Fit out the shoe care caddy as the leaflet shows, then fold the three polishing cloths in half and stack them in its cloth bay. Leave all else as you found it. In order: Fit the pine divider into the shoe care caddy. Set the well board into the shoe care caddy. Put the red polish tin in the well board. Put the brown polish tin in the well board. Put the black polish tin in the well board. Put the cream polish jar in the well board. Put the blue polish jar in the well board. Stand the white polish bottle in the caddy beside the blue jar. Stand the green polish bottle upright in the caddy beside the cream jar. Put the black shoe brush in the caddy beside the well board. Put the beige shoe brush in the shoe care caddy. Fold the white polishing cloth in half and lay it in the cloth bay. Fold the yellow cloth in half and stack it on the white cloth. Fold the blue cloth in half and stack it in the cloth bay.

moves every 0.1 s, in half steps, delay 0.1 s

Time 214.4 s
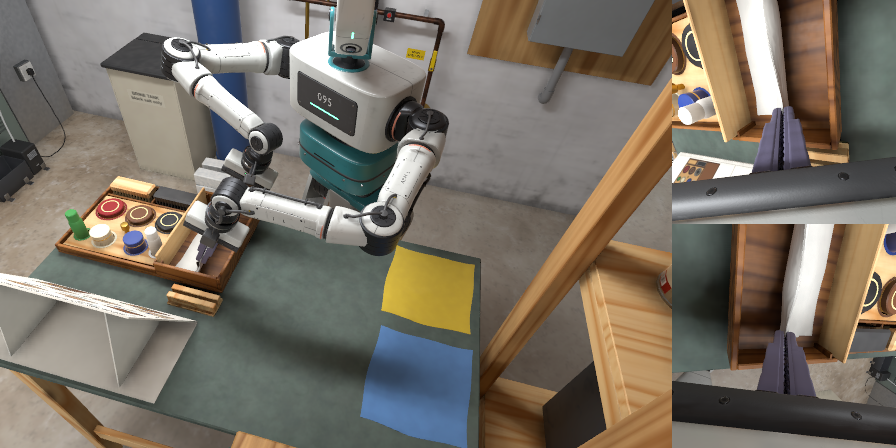C547 R446713458461592507411461522003e416629499 L435712412462592513589540478003e534653389

R516518497 L516520497
R514518496502500501500 L516520497499500502500
R511516498 L514516496
R510512497 L510510497
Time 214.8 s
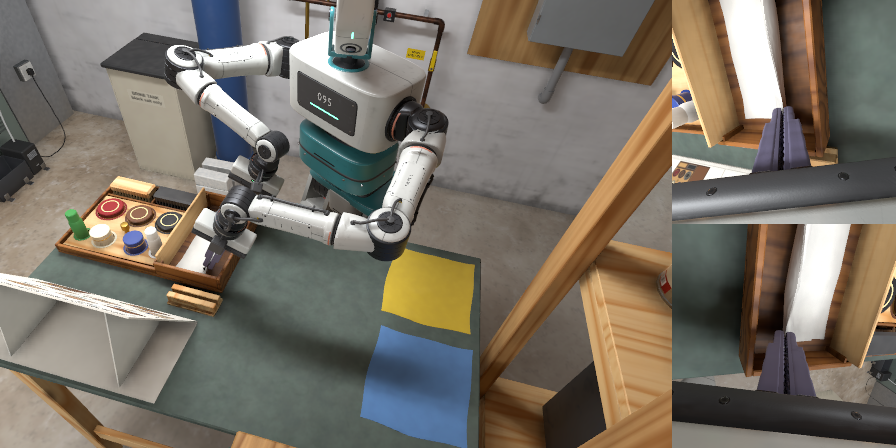C547 R450717457461592507411460521003e419632495 L438717411461591513589541478003e537656388

R507508498 L505508498
hold
L502502501
hold
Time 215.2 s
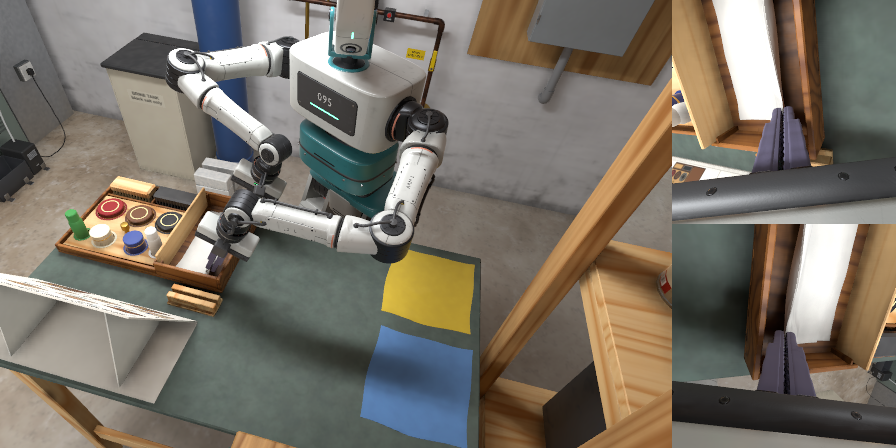C547 R451718456461592507411460521003e420633493 L439718411462591513589541478003e539657387

hold
R500500500499500502500
R500500500499500502511 L498500499500500500511
L497498501
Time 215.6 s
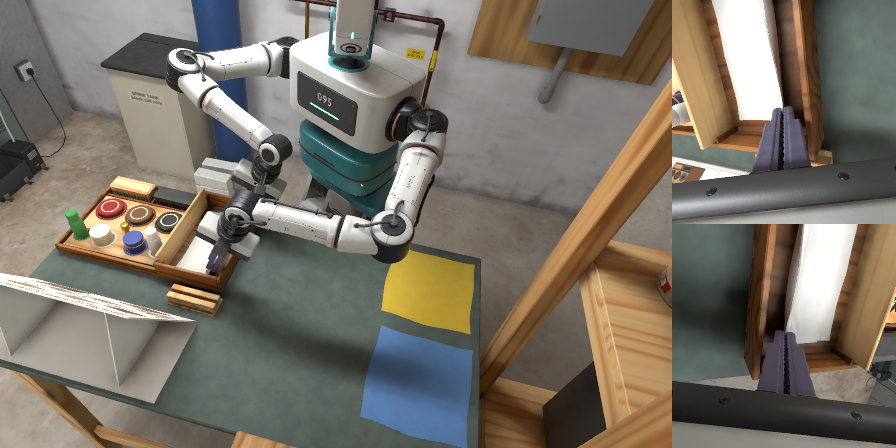C547 R451718456460591507411460521003e420633493 L440718411462591513589541478003e539657387

R497500501
hold
R500500500
hold
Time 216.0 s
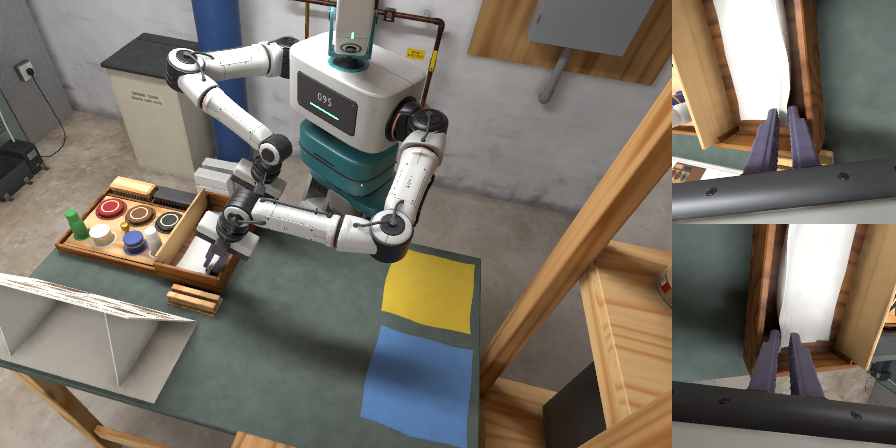C547 R451718457460591507411459521014e420633493 L439718411462591513589541478014e539657387

R500500500
R497500501 L498502499
hold
L497500501
R503496499 L502494501
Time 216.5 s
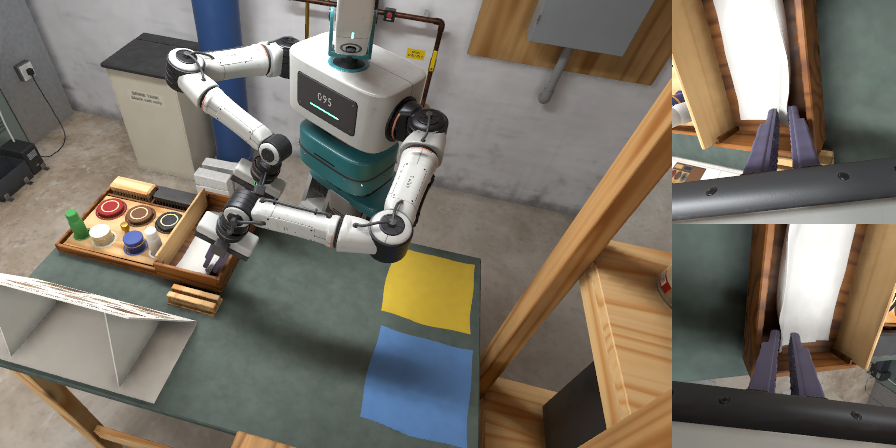C547 R450718457460591507411459521014e419633494 L439718411462591513589541478014e539657387

R505486498 L507486498
R511476498 L512476496e511482493
R516466497 L514466496
R516462497501500498500 L517460495501498498500
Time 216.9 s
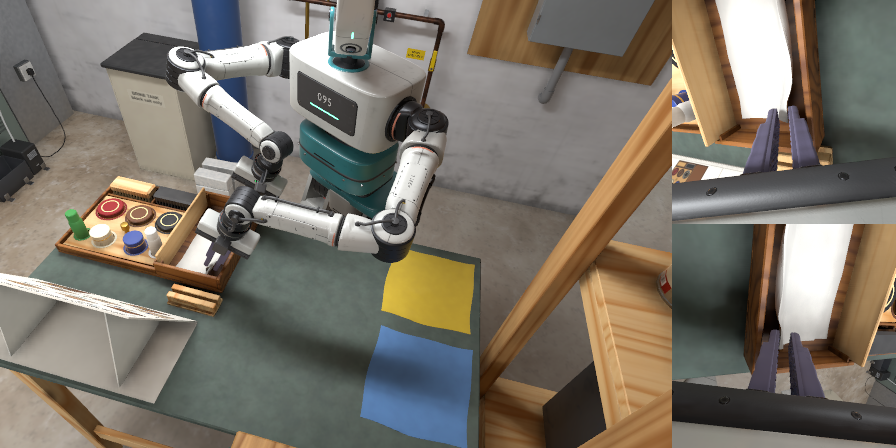C547 R452716456460591507411460522014e420631493 L440715411461591513589541478014e540655387

R514460496500498494500e502474507 L518460496499498496500
R511460498497498490500 L518460498499498491500
R511458500497496490500 L517460500498496489500
R509458499498496489500 L515458499498496489500
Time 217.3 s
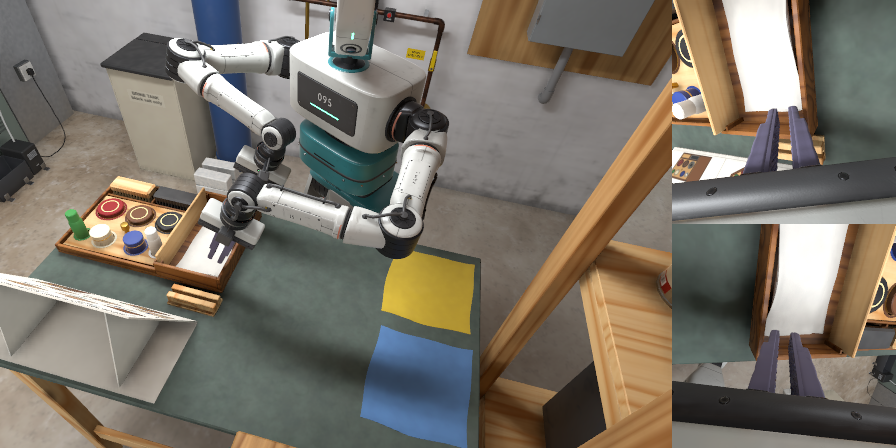C547 R455707456464593506409463521014e420626495 L444706410464593512590538479014e541650386

R509460499498496489500 L515460499498496489500
R509462499498496489500 L515462499498496489500
R509466499499496491500 L513466498498496489500
R506474500499498491500 L511472498499496491500
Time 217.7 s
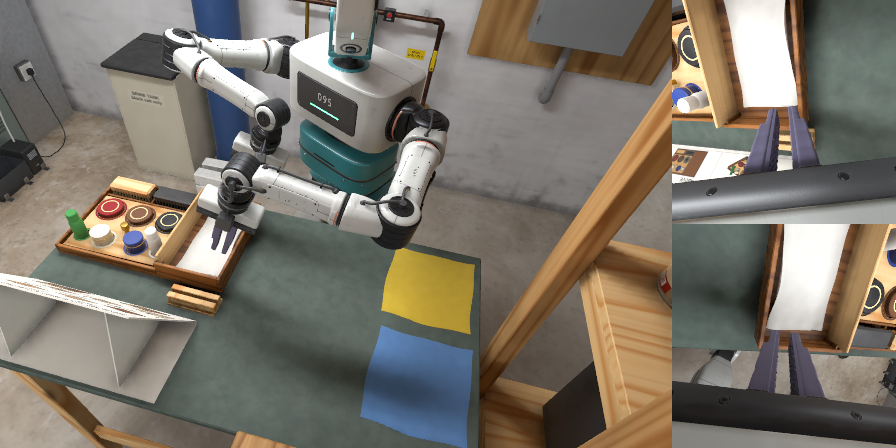C547 R457698455472596503406472519014e417623500 L448697410472596509594529482014e539644386

R504482499 L509480499500498494500
R503488499499498497500 L504488499
R501494498501498498500
hold
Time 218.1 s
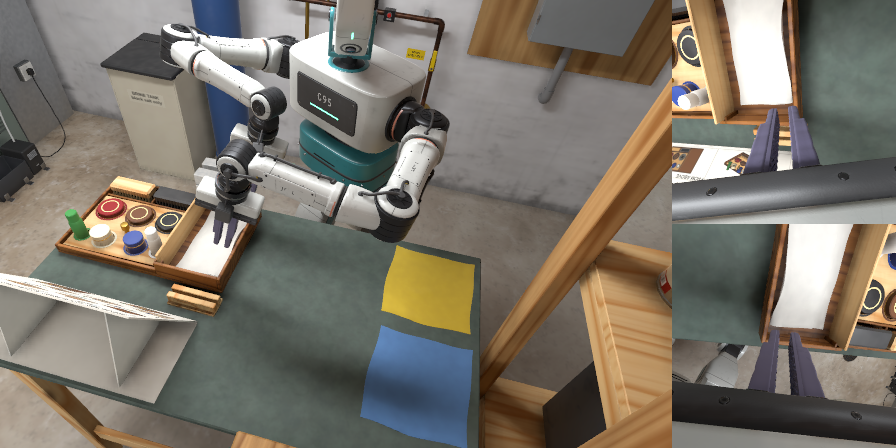C547 R458693455476597501404476517014e416622502 L450693410476597509595525483014e537641387

hold
hold
R495508502499502497500 L493508502499500497500
R486516504499502496500 L484516503498502493500e473496511
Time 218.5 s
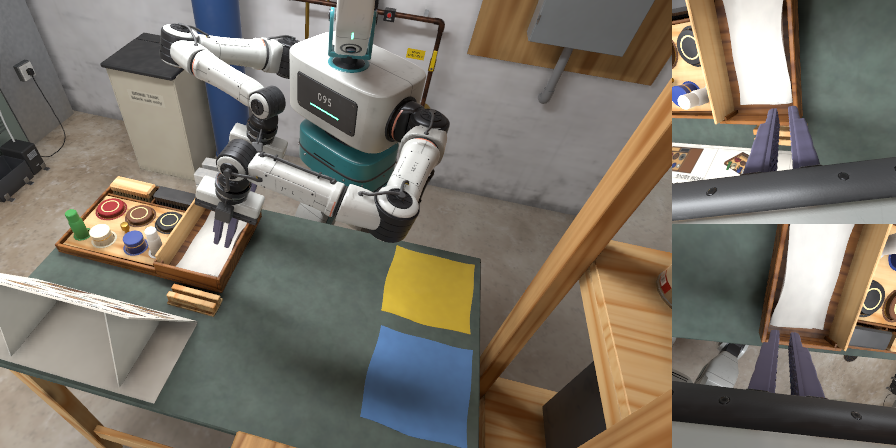C547 R458693455476597502404476517014e416622502 L450692410476597509595525483014e537641387

R477524505498502493500 L473524505497502490500e462494518
R473530505497504490500 L468528506497502490500
R472530507498504489500 L466530507498504489500
R470528506498502489500 L466528507497504490500
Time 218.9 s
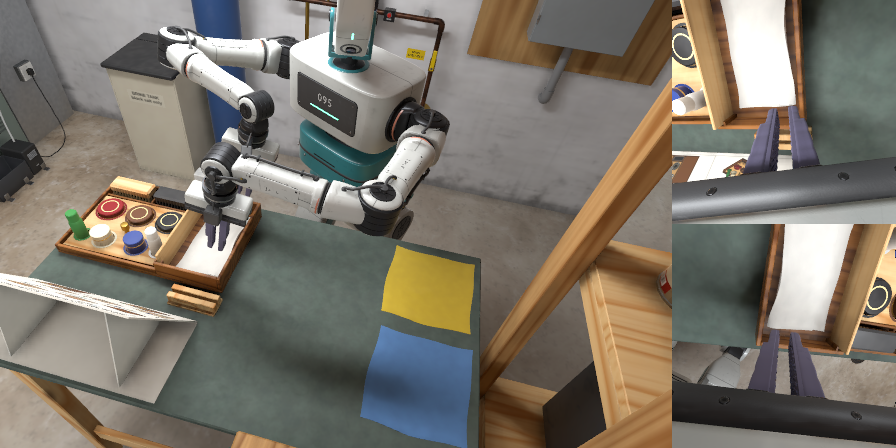C547 R454698456482598501404482519014e412626508 L444698411483598507597518481014e529640391

R470530506498502489500 L468530508497502490500
R472532507498504489500 L468530506497502490500
R473532505498504489500 L466532505498504489500
R473532505498504489500 L466532505498504489500
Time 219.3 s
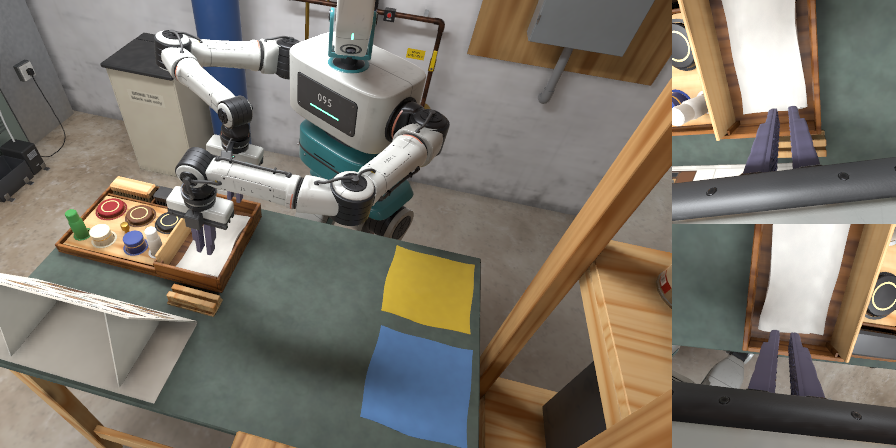C547 R448704458490599500403490521014e406632516 L438703412491599506597511479014e517642398

R477534505497502490500 L472534507497502490500
R482538504498502493500 L477536505496502494500
R484540503 L482540502
R489540502499500497500 L487540502498500499500
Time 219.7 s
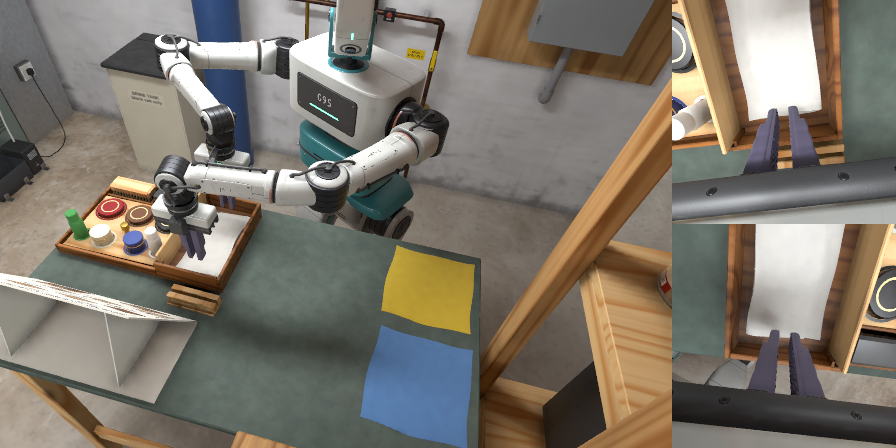C547 R442711459498600498403498524014e404638523 L431711413499600505597502477014e506645409

R493538502 L491538501
R496532501e499506502 L495532502500500500500
R496524501e499504502 L496524501e493508508
R497514501 L497518501500500500500
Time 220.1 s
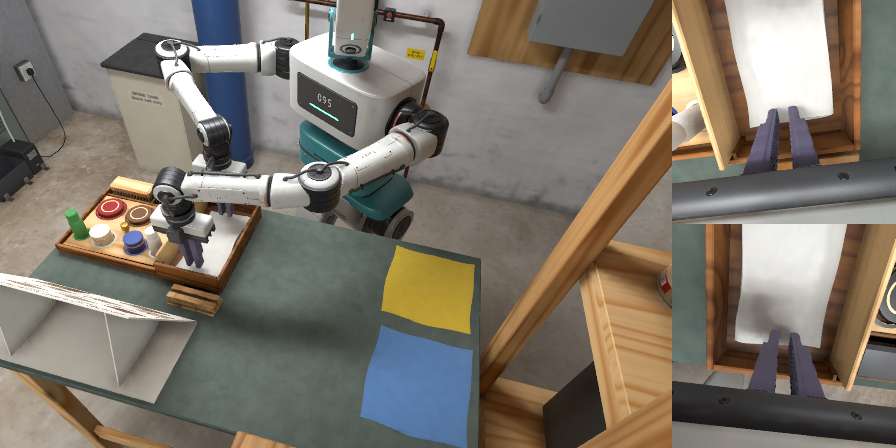C547 R440721459500600498403500524014e403642525 L429720414500600504597501476014e504650412

R497508501
R500504500 L500504500
hold
hold
